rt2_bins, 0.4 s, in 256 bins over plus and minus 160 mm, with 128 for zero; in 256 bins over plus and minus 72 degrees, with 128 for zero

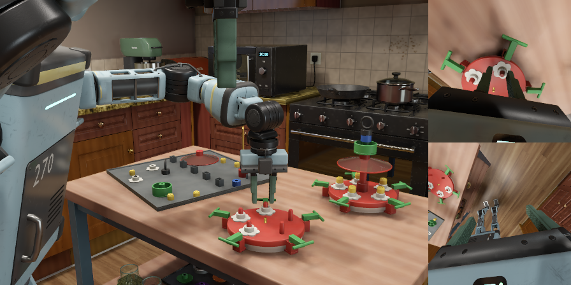R 422 -266 425, 0 0 -100, 0 -100 0, 110. L 535 190 70, 0 0 -100, 100 -1 0, 31. Base. Camera 399 -795 473, 2 97 -25, 100 -2 -2

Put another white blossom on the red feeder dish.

0 128 128 128 128 128 128 0 81 169 136 128 128 131 183 128 128 128
